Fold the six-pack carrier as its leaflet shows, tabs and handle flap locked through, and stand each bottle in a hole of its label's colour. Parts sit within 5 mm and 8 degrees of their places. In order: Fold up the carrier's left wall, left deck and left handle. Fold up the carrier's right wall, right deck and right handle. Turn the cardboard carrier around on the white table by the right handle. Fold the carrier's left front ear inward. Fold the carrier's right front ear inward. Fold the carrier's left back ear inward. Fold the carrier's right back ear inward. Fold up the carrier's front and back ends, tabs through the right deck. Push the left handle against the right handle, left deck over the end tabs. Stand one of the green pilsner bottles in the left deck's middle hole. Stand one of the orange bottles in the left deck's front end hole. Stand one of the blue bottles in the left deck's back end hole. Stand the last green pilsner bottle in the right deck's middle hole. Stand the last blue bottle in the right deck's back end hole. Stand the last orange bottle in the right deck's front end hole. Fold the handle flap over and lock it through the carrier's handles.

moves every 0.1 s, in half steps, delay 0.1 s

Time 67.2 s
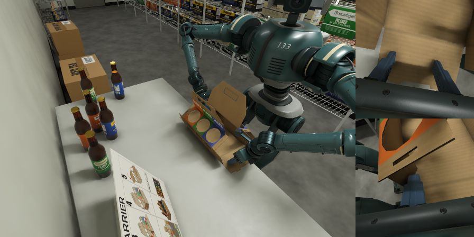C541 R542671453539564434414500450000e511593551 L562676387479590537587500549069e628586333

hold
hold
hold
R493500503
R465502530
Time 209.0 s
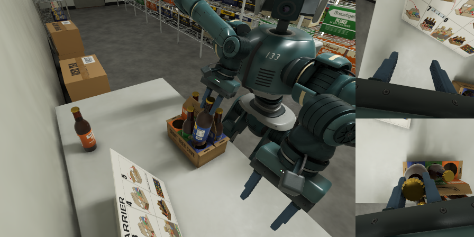C541 R521606383470595490429485569030e505535454 L536600295475595482441500581061e623564313

hold
R500498500
R502506499
R502514499
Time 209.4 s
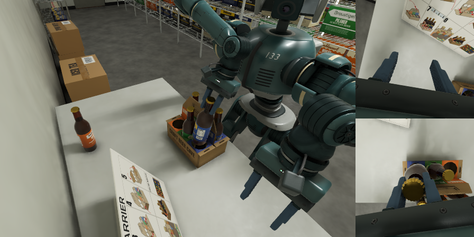C541 R521606383470595490429485569030e505535454 L536600295475595482441500581061e623564313

R503514497
R503512497
R504510494
R506508493
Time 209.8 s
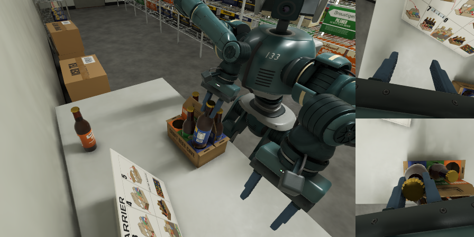C541 R521609382470595490429485569030e505537452 L536600295475595482441500581061e623564313

R506508493
R504512498
hold
hold
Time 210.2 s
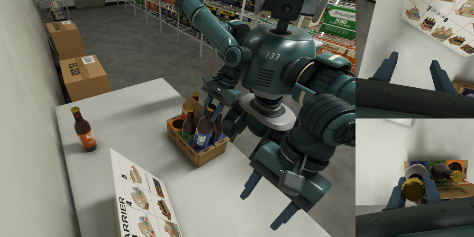C541 R522612381470595491429484569030e505538450 L536600295475595482441500581061e623564313

R502496499
hold
R500500500
R494512511493500494500
R488526523487500490500
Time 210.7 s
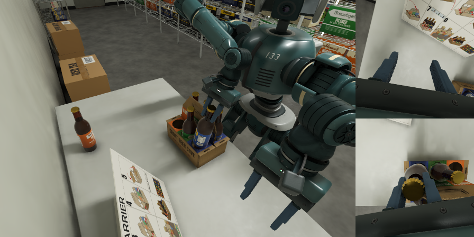C541 R522613382470595490429485569030e505538450 L536600295475595482441500581061e623564313

R485536526485500489500
R486540523487500490500
R493548518492500492500
R497552512496500495500
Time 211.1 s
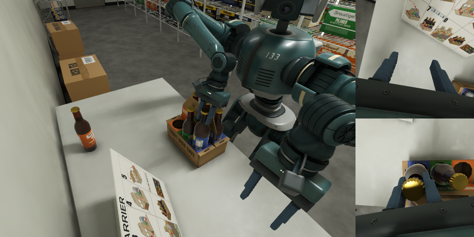C541 R519622387477595480428498570030e498542458 L536600295475595482441500581061e623564313

R499544507
R499534503500500500516
R500518500e501502493
hold
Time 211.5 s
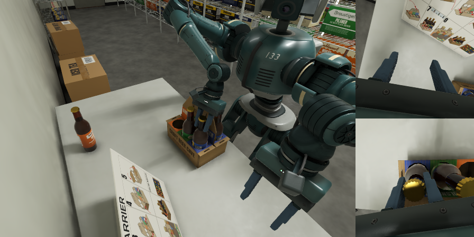C541 R518632388479595478428500570037e495547458 L536600295475595482441500581061e623564313

hold
hold
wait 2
R500454500
R496412500
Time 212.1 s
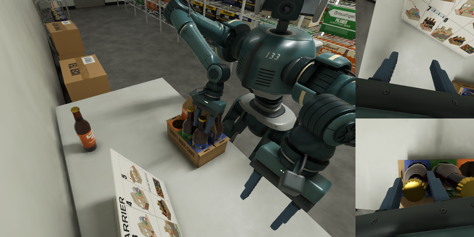C541 R518632388479595478428500570046e495546457 L536600295475595482441500581061e623564313

R473410503495502504500
R445434508492504508503
R416464512490506513500
R397488513487508516500e488498553
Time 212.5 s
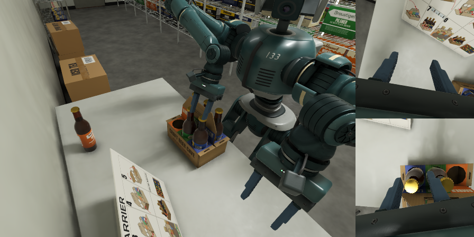C541 R512614389475594476429500571049e495540467 L536600295475595482441500581061e623564313

R389498515486508519500
R389496515486508519500
R391498516488508518500
R390498516486508519504
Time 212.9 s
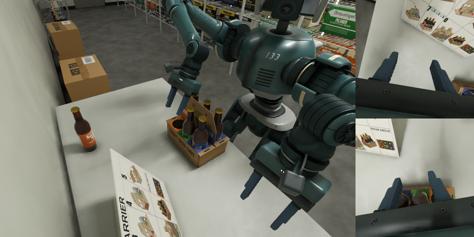C541 R489612392462587469434498575049e492541478 L536600295475595482441500581061e623564313

R391498516486508519500e488516538
R391496514486508519500e490516533
R391496514486508519500e488522529
R390496516486508517503e488526527
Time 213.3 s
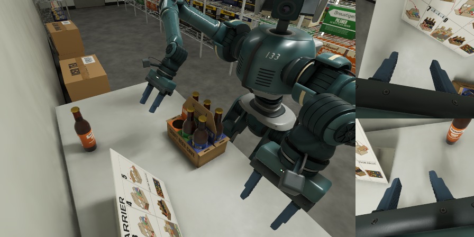C541 R464612395448577463439497579053e489545487 L536600295475595482441500581061e623564313

R390496516486508517500e488526523
R391496516486508519500e486532519
R391496516486508519500e480550519
R393496515486508519500
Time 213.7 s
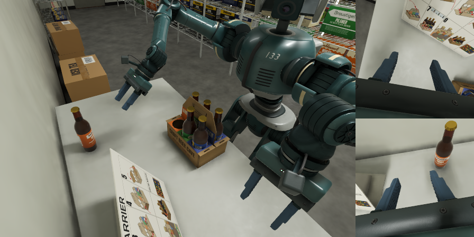C541 R439611399436565459444497583056e486552492 L536600295475595482441500581061e623564313

R390496518486510519500
R390494516486510519504
R391494516484508518500
R400494514486506517500e490536487
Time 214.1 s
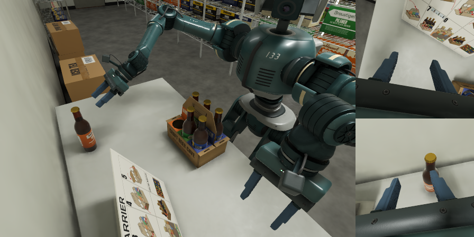C541 R415610403425552458450498587060e483561493 L536600295475595482441500581061e623563313

R439496511491504510500e495518489
R481498502
hold
hold
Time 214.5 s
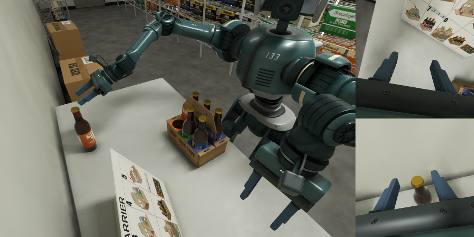C541 R401610406420543458453500588060e481566492 L536600295475595482441500581061e623564313

hold
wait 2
R501500497
hold
hold
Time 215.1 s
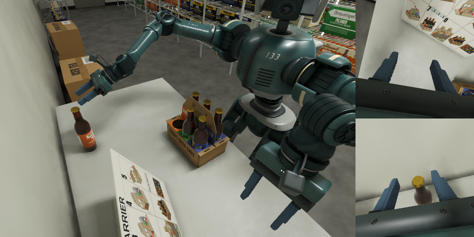C541 R401610405420543457453500588060e481566491 L536600295475595482441500581061e623564313

hold
R481532491
R464562483500502500495
R462568483
